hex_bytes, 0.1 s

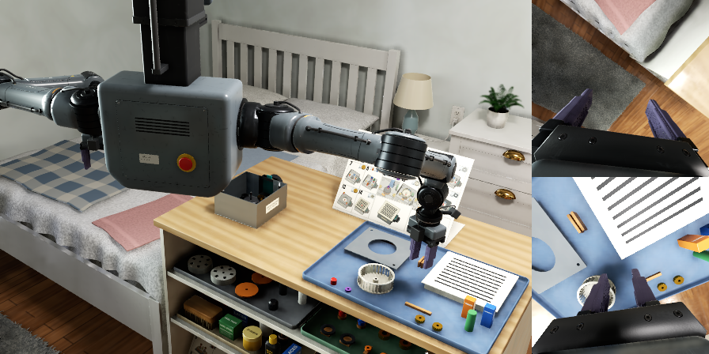R 450 897 1333, -1 100 1, 55 1 -83, 40. L -541 823 1752, 0 100 1, 98 0 -21, 94. Base. Camera 1004, 1 44 90, 100 -2 0

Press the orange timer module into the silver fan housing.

8139318197F080076491F800800800800800800000800800800
